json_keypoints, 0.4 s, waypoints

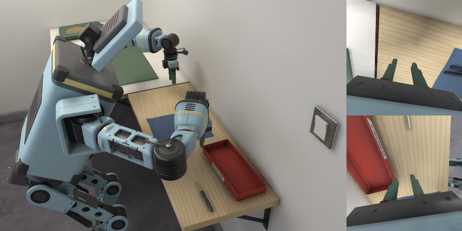R 465 -247 79, 0 0 -100, -100 0 0, 32. L 524 300 92, 0 -1 -100, 1 -100 1, 38. Base. Camera 119 -1259 936, 21 81 -55, 96 -28 -5
{"right": {"points": [464.4, -247.3, 199.3, 490.9, -247.3, 79.4, 438.6, -247.4, 79.2]}, "left": {"points": [523.1, 300.4, 211.9, 523.9, 270.4, 92.1, 523.3, 328.7, 91.7]}, "base": [0.0, 0.0, 0.000]}

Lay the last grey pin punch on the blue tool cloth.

{"right": {"points": [436.8, -388.4, 199.7, 463.1, -389.2, 79.7, 410.8, -389.7, 79.6]}, "left": {"points": [523.1, 300.3, 212.1, 523.9, 270.5, 92.3, 523.3, 328.7, 91.9]}, "base": [0.2, 0.0, 0.000]}
